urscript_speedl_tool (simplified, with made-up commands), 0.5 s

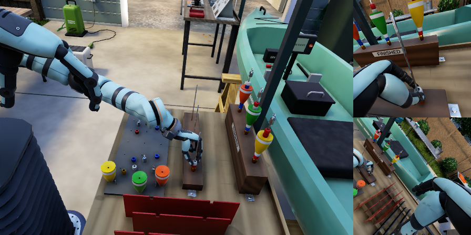R -141 170 230, 0 100 0, 99 0 14, 81, tips 13 -10 103, 18 89 104, 3 90 105. L 97 548 466, 24 87 -44, -88 0 -47, 4, tips 15 -26 105, 14 -47 106, 5 -38 52. Base. Camera 616, 5 63 77, 100 -7 0

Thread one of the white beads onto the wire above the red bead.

right: speedl(in_tool([0.000, 0.000, 0.000, 0.00, 0.00, 0.00]), a=5)
right: rq_move(0)
right: set_thumb([0.000, 0.000, 0.000])
right: set_index([0.000, 0.000, 0.000])
right: set_middle([0.000, 0.000, 0.000])
left: speedl(in_tool([0.000, 0.000, -0.002, 0.00, 0.00, 0.00]), a=5)
left: rq_move(255)
left: set_thumb([0.000, 0.000, 0.000])
left: set_index([0.000, 0.000, 0.000])
left: set_middle([0.000, 0.000, 0.000])
set_base([0.000, 0.000, 0.000])
